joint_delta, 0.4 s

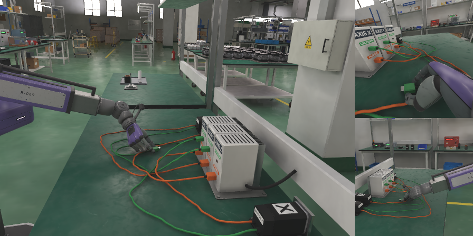R joints -37 73 83 -60 -62 151, 658 261 14, 67 20 -71, 29 -96 1, 12, tips 16 26 122, 15 71 123, 7 36 86, -9 32 79, -19 32 70. Torso joints 611. Base. Camera 996 -693 499, -23 92 -32, 97 25 4

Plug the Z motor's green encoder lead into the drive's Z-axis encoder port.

R499498500499503508494t499505500i500499500m500500500r501499499l501500501 B500500500
